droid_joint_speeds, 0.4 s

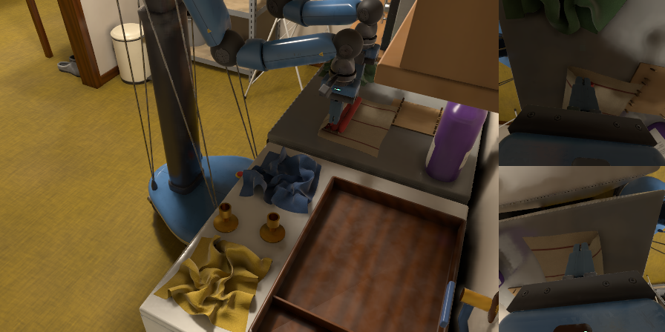R joints -10 19 88 0 -107 -80, 540 -134 922, 0 0 -100, -100 0 0, 2. L joints -13 19 87 0 -106 -78, 535 111 917, 0 0 -100, 100 -1 0, 2. Torso joints 756. Base. Camera 757 -1108 1610, -33 66 -67, 89 45 0

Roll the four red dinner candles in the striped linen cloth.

[0.00, 0.03, -0.14, 0.00, 0.12, 0.00, 0.97, 0.01, 0.03, -0.11, 0.00, 0.08, -0.01, 0.97, 0.000, 0.000, 0.000, 0.000]
